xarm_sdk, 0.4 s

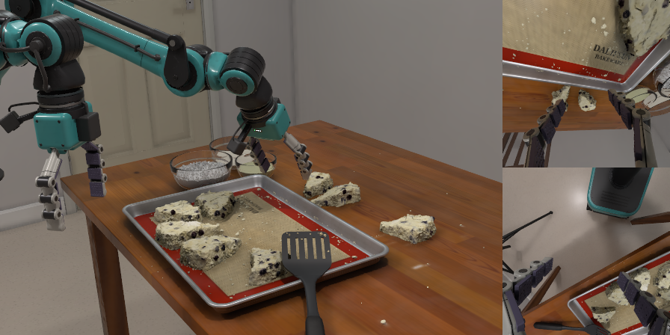R 525 -171 149, 0 0 -100, 0 100 0, 116. L 754 225 85, 15 48 -86, -95 31 0, 84. Camera 1022 -973 528, -25 91 -34, 97 25 -5
right.set_servo_cartesian([524.9, -171.2, 149.3, 180.0, -0.1, -180.0])
right.set_gripper_position(850)
left.set_servo_cartesian([754.4, 224.9, 84.8, 179.9, 30.5, -108.0])
left.set_gripper_position(612)

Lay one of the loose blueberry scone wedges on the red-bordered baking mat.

right.set_servo_cartesian([525.3, -171.0, 149.1, 180.0, 0.0, -180.0])
left.set_servo_cartesian([797.4, 311.1, 79.1, 180.2, 16.2, -104.5])
